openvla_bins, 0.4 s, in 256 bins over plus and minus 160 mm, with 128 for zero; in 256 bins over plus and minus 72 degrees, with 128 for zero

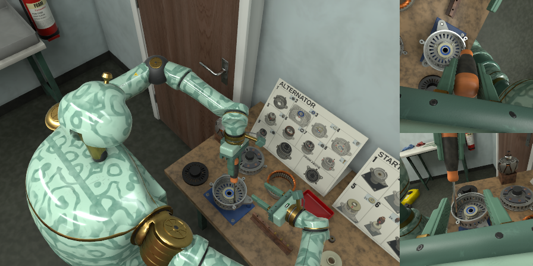R 206 199 1162, -65 -41 63, 73 -56 39, 54. L 116 121 1174, 4 83 56, -57 48 -67, 29. Base. Camera 1283, -3 -60 -80

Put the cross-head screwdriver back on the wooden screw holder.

128 128 128 128 128 128 127 149 144 129 96 95 94 0 128 128 128
